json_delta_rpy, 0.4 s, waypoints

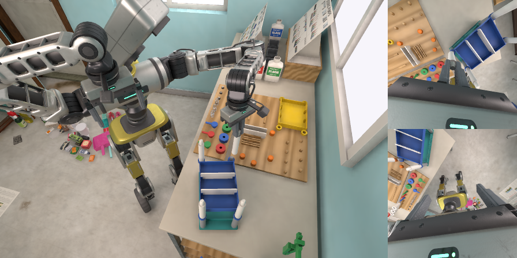R 281 -75 499, 0 0 -100, 0 -100 0, 110. L 418 247 330, 15 2 -99, 6 -100 -1, 12. Base. Camera 737 -102 929, -54 30 -78, 52 85 -4

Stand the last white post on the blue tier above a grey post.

{"right": {"position": {"x": -0.1, "y": 0.2, "z": 0.0}}, "left": {"position": {"x": -0.5, "y": -6.9, "z": -20.0}, "rotation": {"roll": -0.6, "pitch": 0.0, "yaw": -0.4}, "grip": 0.00}, "base": {"forward": 0.2, "left": 0.0, "turn_left": 0.0}}
